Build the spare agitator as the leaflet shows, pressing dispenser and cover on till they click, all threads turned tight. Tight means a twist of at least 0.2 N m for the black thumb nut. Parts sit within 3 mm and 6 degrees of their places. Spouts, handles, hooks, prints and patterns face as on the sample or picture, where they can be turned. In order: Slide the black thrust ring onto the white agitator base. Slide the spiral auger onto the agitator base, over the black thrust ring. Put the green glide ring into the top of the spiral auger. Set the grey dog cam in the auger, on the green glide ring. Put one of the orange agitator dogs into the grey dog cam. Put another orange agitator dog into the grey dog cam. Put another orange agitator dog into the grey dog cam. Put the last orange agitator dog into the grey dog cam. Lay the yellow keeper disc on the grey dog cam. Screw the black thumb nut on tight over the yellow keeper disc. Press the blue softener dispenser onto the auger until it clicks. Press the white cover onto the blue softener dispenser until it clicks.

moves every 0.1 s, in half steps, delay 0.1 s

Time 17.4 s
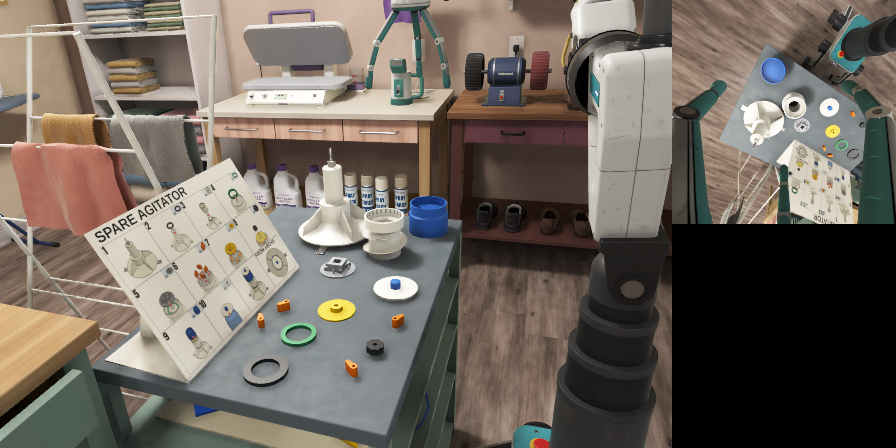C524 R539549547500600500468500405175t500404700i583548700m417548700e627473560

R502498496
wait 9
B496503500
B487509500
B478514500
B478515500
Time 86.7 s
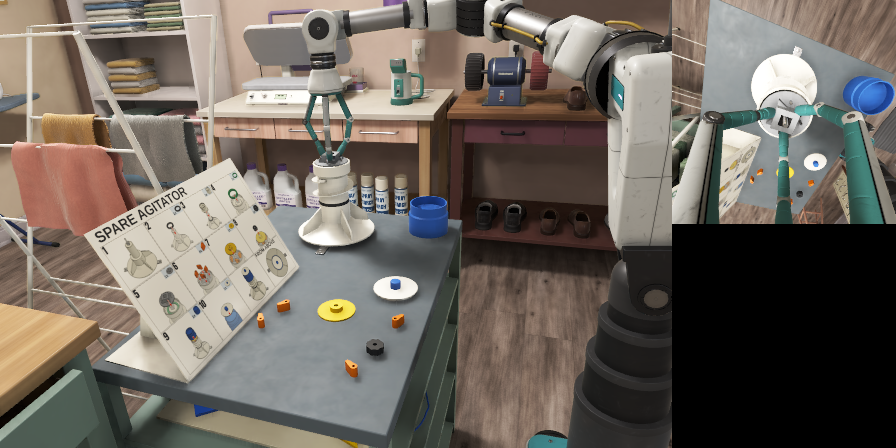C524 R490593563501600496586498449034t500480698i522512699m478512700e580516566

R502510496
R500508496
hold
hold
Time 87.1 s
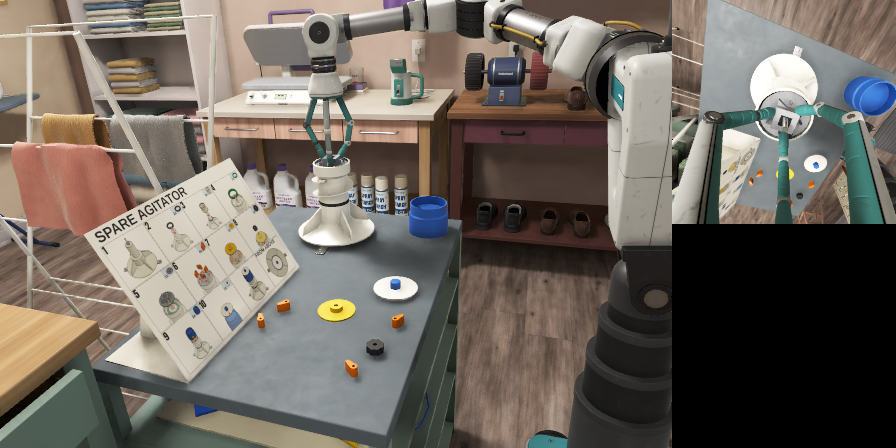C524 R490595563501600496586497449034t500480698i522512699m478512700e579517566

hold
Rt500507498m523493492
hold
Rt500505499i484495496m517495495
Rt500502500i494498499m506498499
Rt500499500i500501500m499500500
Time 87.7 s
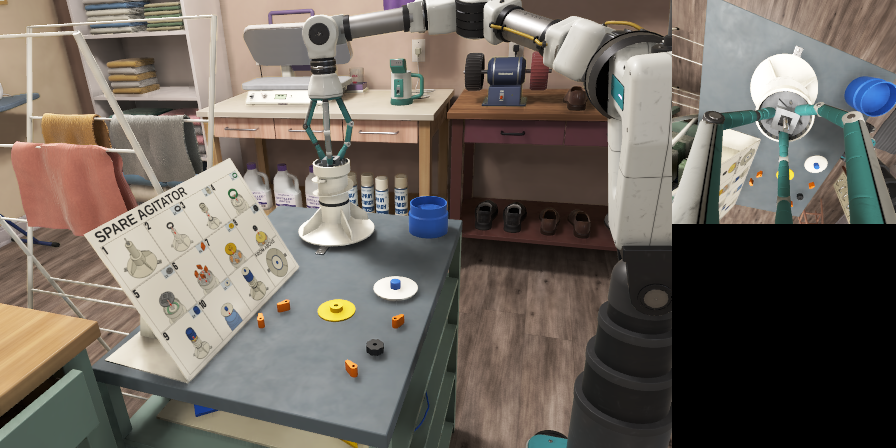C524 R490595563501600496586498449035t500480699i522512699m478512699e579517566

Rt500499500i501501500m499501500
Rt500498500i501501500m498501500
R502496498t500498500i501501500m498501500
Rt500496500i502502500m497501500
Rm499500500
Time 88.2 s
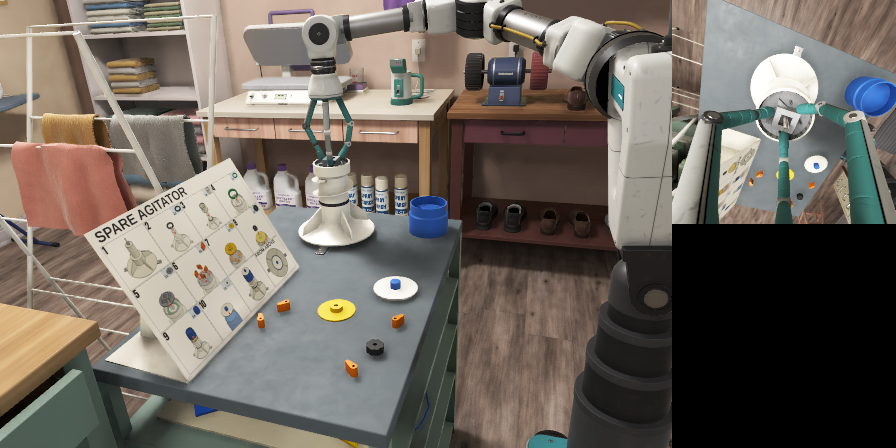C524 R490595563501600496586498449040t500477699i525514700m475514700e579517566

Rt500497500
Rt500497500i499499500
hold
hold
Rt500499501
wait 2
R502490496
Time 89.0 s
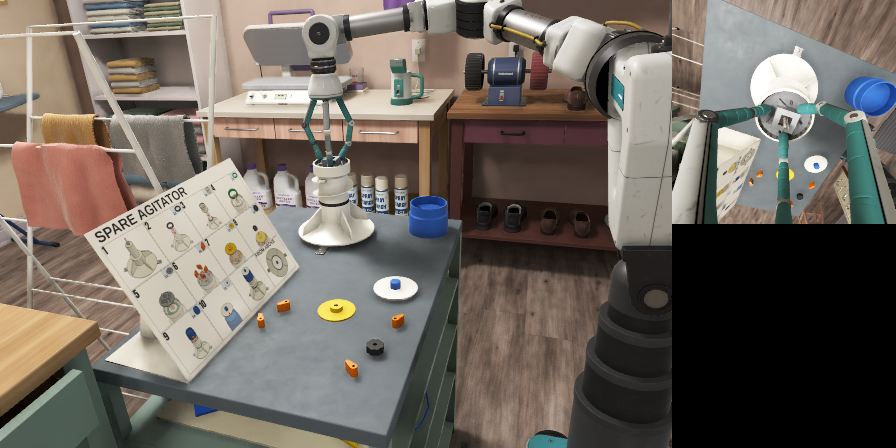C524 R490595563501600496586498449045t500471700i525514700m475514700e579517566

R502482496
R502468496
R502458496e496484494
R502446496e495478492
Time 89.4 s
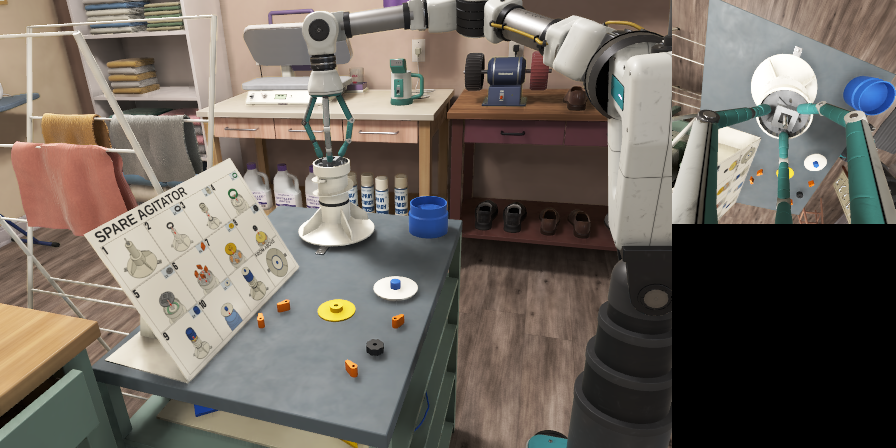C524 R490592563501600496586498449045t500471700i525514700m475514700e580515566

R502440496
R500448498
R500460498
R500478498
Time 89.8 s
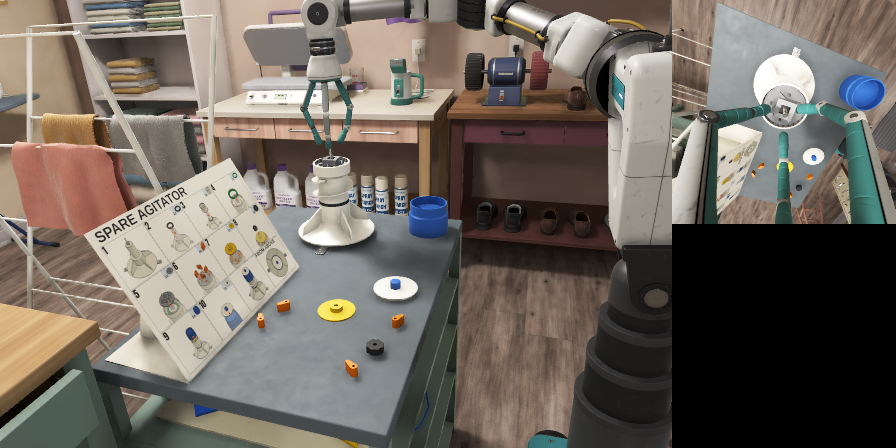C524 R490584563501600496586498449045t500471700i525514700m475514700e580512565

hold
hold
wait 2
R503496488m501500500
R504496474
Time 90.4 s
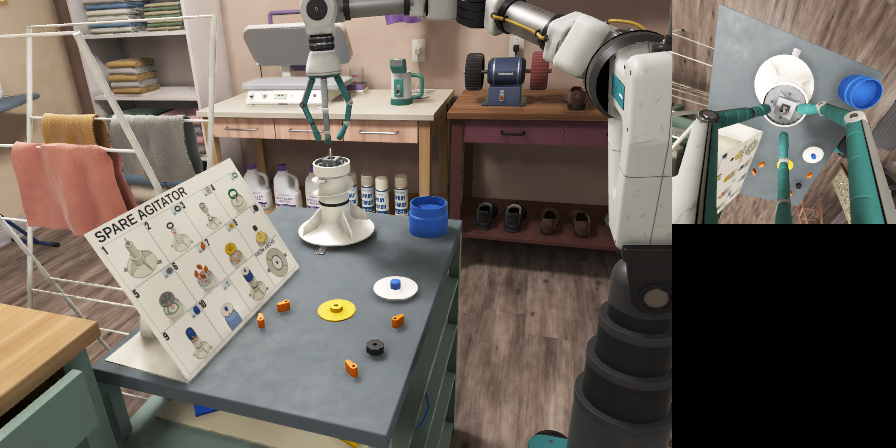C524 R490583563501600496586498449045t500471700i525514700m475514700e580511564

R505496448
R507500424t500502499i498499499m502499499
R509508396500498500500t500501500i499499500m501500500
R510520376500496502500t500501500i499500500
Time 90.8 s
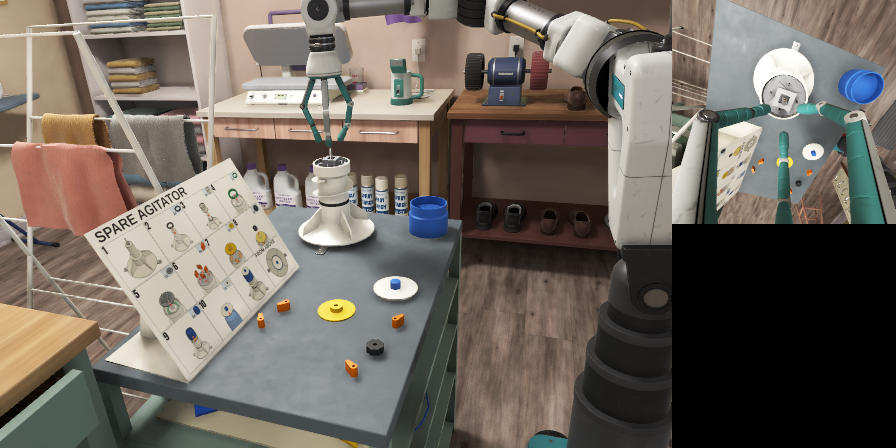C524 R491583555501600496586498449043t500472699i524514699m476514699e580510564

R511530364t500504499i494497499m506497499e487496491
R511538360498494502500t500502500i498499500m502499500
R511544360498494502500t500503499i496498499m504498499
R511550362498494502500t500507499i492495498m508495498
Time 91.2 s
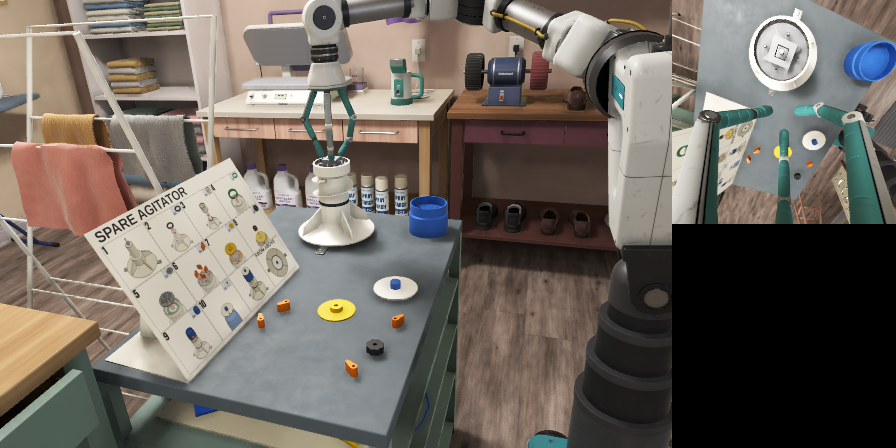C524 R492588534500600497588499452036t500475699i521512699m479512699e577509562

R511556362498494504500t500501500i498499500m501499500
R511556364498494504500t500504499i494497499m506496499e458508475
R513558365498492504500t500498501i504503501m496502501
R513558367500492502500i504502501m497502501
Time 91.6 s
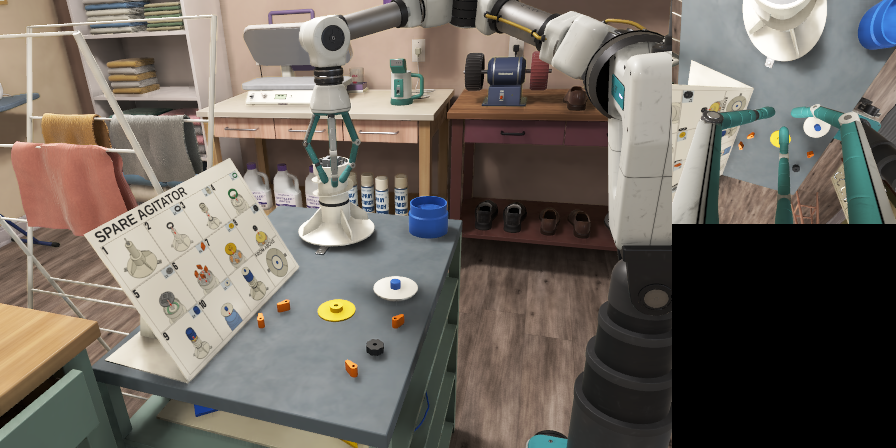C524 R493597512498600496589500455024t500479698i515509698m485509698e570510558

R511558364500492502500
R511558364498494502500m498501501
R511558364498494504500
R511558364498494504500e434514440
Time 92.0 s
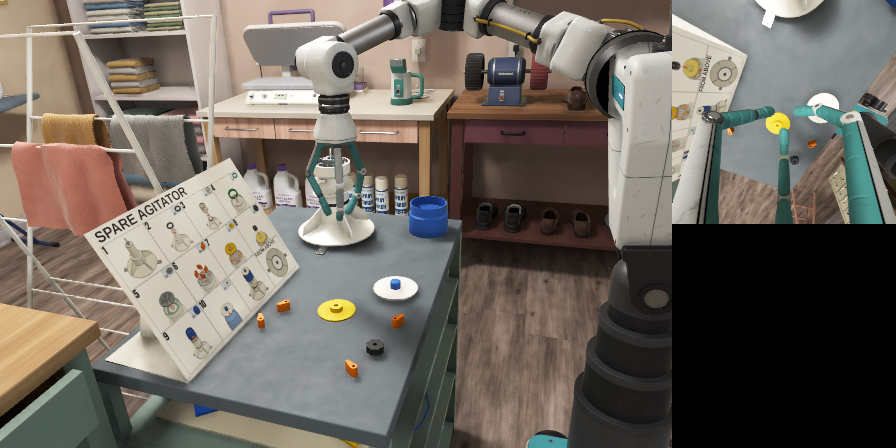C524 R495606493498600496591501458032t500478699i520511699m481511699e562511552

R511558364498494504500
R511558364500494502500
R513558367500492502500
R513556367500492504500
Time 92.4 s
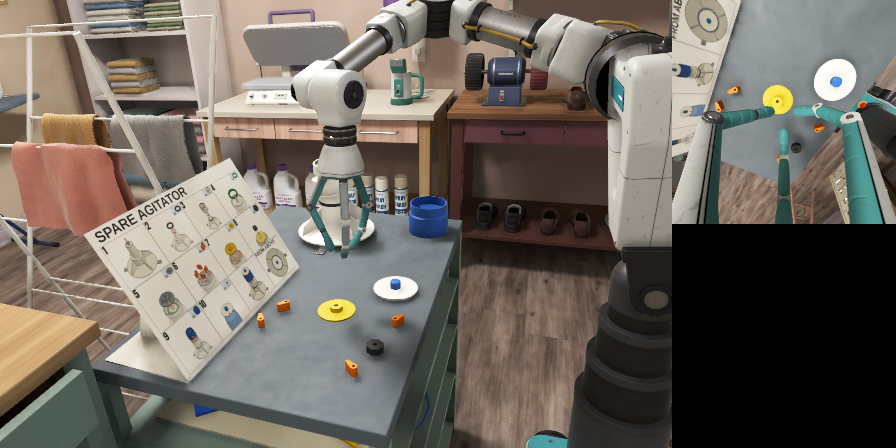C524 R496617469496600495592502462033t500478699i520511699m480511700e548514538

R511556366
R511558366498494504500
R511558366e443532398
R510556372498494502500
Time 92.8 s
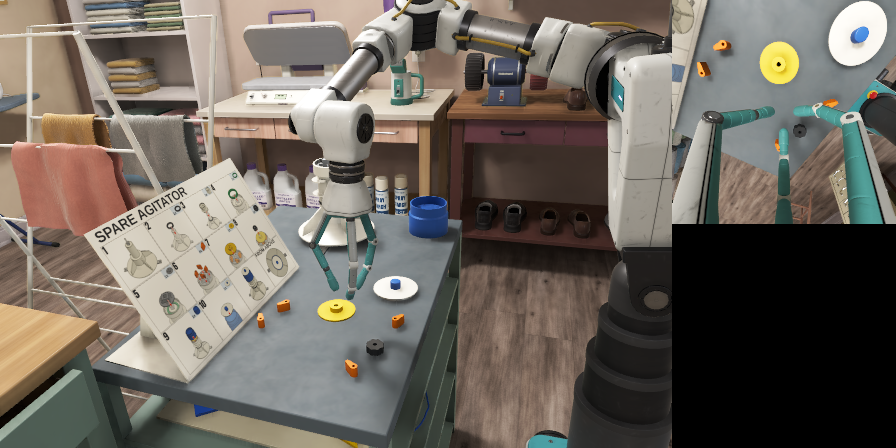C524 R498626448495600495594503465033t500478699i520511699m480511700e537519522

R509548386500496502500
R510540404
R507528430
R505518452
